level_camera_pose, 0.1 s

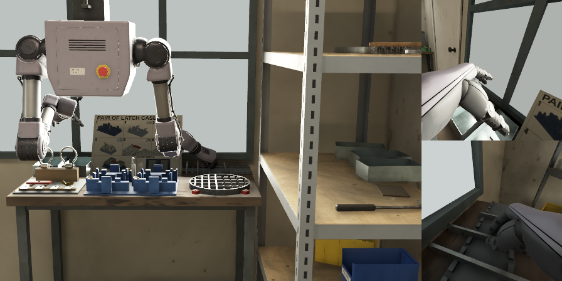R -4 561 2388, 3 84 54, 100 -6 3, 0, tips 15 41 123, 21 55 125, 5 54 125, -11 40 61, -27 37 55. L -626 333 2283, 23 61 76, 87 22 -44, 96, tips 15 12 123, 26 -105 124, 5 -106 125, -16 -106 122, -40 -102 103. Base. Camera 589, 0 18 98, 100 -1 0
R499640847503584554600494503000t500500500i500500500m500500500r500500500l500500500 L343583821523561576587522456096t500500500i500500500m500500500r500500500l500500500 B500500500

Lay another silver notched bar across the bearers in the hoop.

R499639845t507539475i498478489m500480488r500501497l500500498
